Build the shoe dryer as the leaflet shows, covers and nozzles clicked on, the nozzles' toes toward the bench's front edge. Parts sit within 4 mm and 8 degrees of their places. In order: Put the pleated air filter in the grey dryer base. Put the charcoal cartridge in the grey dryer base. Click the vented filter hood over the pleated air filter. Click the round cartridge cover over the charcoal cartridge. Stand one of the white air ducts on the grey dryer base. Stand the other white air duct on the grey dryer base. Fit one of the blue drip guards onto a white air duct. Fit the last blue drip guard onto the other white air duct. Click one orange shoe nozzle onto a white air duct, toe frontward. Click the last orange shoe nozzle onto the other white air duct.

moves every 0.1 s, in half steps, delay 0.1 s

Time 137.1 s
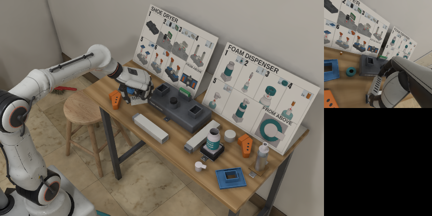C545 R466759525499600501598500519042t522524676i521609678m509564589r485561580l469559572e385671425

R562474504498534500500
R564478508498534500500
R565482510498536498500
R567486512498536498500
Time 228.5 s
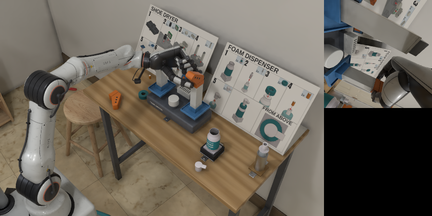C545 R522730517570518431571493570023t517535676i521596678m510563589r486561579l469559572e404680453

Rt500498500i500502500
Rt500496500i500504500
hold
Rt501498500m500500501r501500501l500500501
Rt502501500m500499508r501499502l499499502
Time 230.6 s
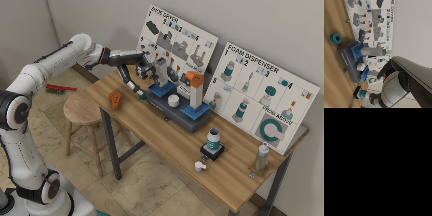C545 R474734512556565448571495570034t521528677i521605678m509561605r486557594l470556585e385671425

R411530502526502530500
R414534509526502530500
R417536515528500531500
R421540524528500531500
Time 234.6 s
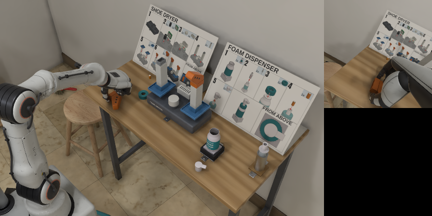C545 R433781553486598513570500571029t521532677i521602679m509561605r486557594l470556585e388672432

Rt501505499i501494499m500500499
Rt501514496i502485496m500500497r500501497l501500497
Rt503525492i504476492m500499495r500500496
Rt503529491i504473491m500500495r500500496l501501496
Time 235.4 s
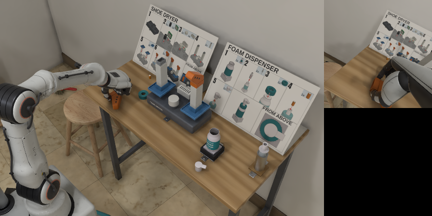C545 R433781553486598513570500571019t521538676i522596678m509561597r486557587l470557579e388672432

R500494498m500500496r499501496l500501497
R500488498
R500474498498500498500m500501496r500501496l500501497
R502458498495500495500
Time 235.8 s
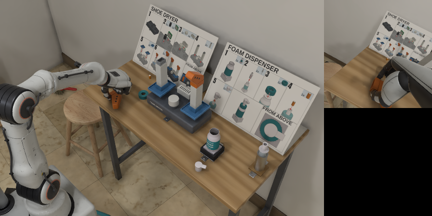C545 R434780553486598513570500571019t521538676i522596678m509561593r486558583l470558575e388672431

R504442501491498491500
R510434504484498485500m500502498r500502499l500501499
R514432502479500479500
R518432503475500476500
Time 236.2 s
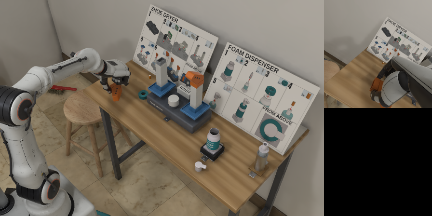C545 R435767553495600505570500572020t521538676i522596678m509563589r486559580l469559573e386672429

R524432504474500474500r499502499
R528434504472500473500
R528438504472500473500
R532440503472500471500
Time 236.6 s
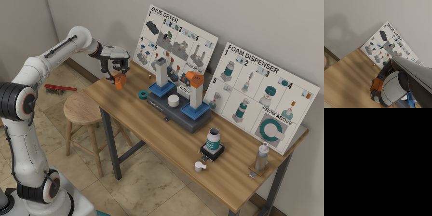C545 R442753553514598486570500571021t521538676i522596678m509564589r486561579l469560573e387672434

R534442501472500471500
R536444502472500473500
R540446502472498473500
R540448502472498471500
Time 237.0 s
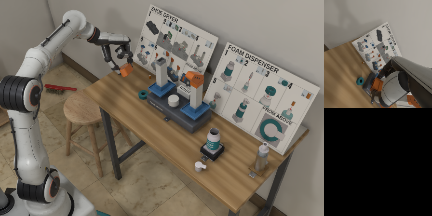C545 R450740552533589468570500571021t521538676i522596678m509564589r485561579l469560573e388674444

R542450500470500471500
R545452499472500471500
R549456499472500471500
R551458500472500471500
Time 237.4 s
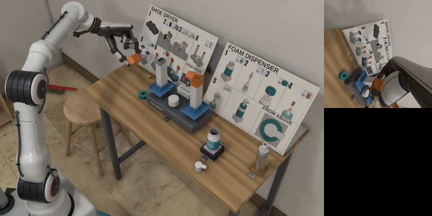C545 R461728552550572452570500572021t521538676i522596678m509564589r485561579l469560573e390678453

R553462500472500471500
R555464496472500471500
R559474495472500471500
R563486496472500471500
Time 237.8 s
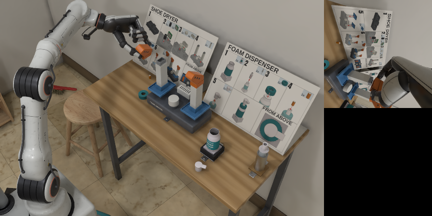C545 R473719552562549439570500572021t521538676i522596678m509564589r485561579l469560573e392682462

R559500497474498474500
R549514497475498476500
R535520495481500481500
R523520495488500486500
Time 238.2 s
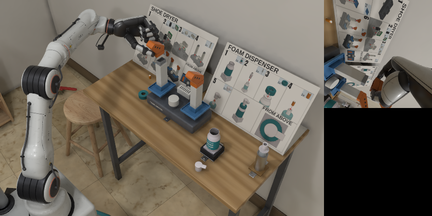C545 R485719551569525432570500572021t521538676i522596678m509564589r485561579l469560573e395686469

R510512498493498493500
R502506498496498497500
hold
R501498496
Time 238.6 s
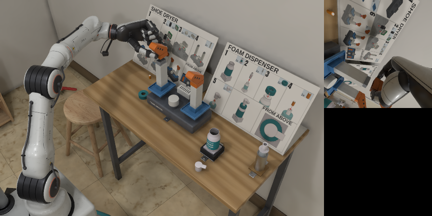C545 R487721551571519432570500572021t521538676i522596678m509564589r485561579l469560573e396688471

hold
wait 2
R499498496
hold
hold
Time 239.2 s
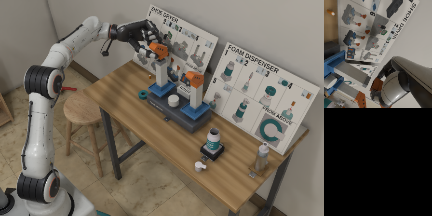C545 R488721551571519432569500572021t521538676i522596678m509564589r485561579l469560573e396687471

hold
R501500496
R501504494500502500500
R499508494
R499510494500502500500
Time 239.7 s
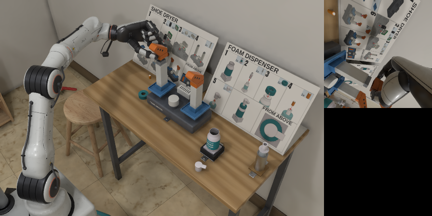C545 R487722551570519431570500571021t521538676i522596678m509564589r485561579l469560573e396688471

R499508496
R499508496
R499510496
R500510498
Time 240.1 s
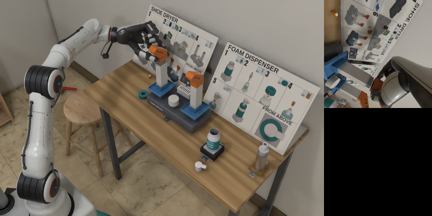C545 R487724550570519431570500571021t521538676i522596678m509564589r485561579l469560573e396688471

R500508498
R500508498
R501510496
R501512496
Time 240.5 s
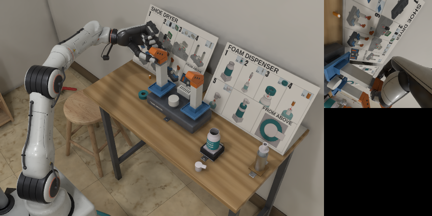C545 R487726550570519431570500571021t521538676i522596678m509564589r485561579l469560573e396688472

R501512496
R500514498502500498500
R501512496
R499514496502500498500
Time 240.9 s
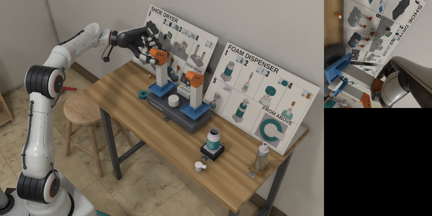C545 R487728550570518431570499571021t519538676i522596678m509564589r485561579l469560573e396688472

R501516496502502498500t508528492i504472491
R501520496502502498500
R501522496502500498500
R501520496502500498500
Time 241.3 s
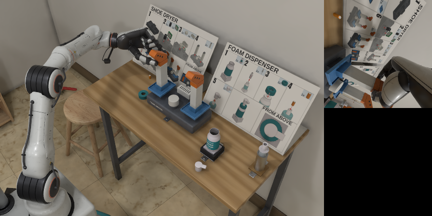C545 R487730550570518431570495571021t518538676i521596678m509564589r485561579l469560573e396689473

R501524496t506528492
R501528496
R500498498500500502500
hold
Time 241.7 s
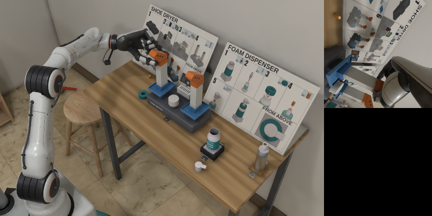C545 R487731550571518432570494571020t513539675i521596678m509564589r485561579l469560573e396689473

R503496496
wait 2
Rt507528492
R499498496
R499500496
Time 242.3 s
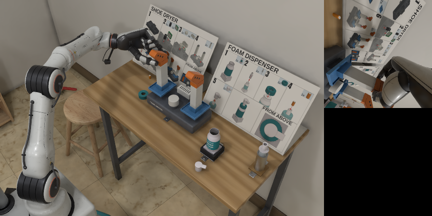C545 R487730550570518431570495571020t515538676i522596678m509564589r485561579l469560573e396689472

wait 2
Rt504516496i502484496
Rt500501500i500498500
Rt500499500i500501500
R501500496t500499500i500502500
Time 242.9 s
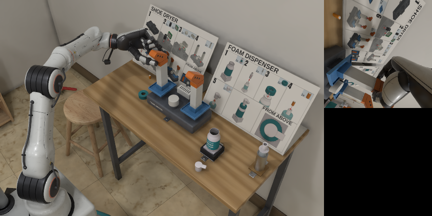C545 R487730550571518432570494571022t514537676i521597678m509564589r485561579l469560573e396689472

Rt501499500i500502500
Rt501498500i500502500
Rt501496500i500503500
Rt500497500
Rt501498500i501501500m500499502r500499501l500499501
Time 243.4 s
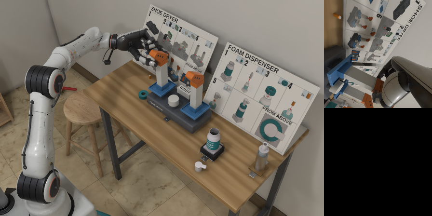C545 R487731550571518432570494571027t515534676i521600678m509564589r485561579l469560573e396689472

Rt503499500i500499499m500499508r500498506l501497504
R498498500t505496501i500503500m500497511r500498505l502495506
R493496503m500498511r500498509l501499506
R486494510t503497500m499500508l500499503
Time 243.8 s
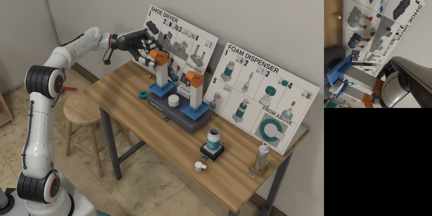C545 R487731550571518432570494571029t518532676i522601678m509562596r486559584l469557576e396689472

R479492519i500501500m499501505r500499507l500500502
R470490526t501496500i500503500r500500503l500500502
R459484530t501491500i500508499m500500502r500500503l501500502
R447478528t501490500i500509499l501500502
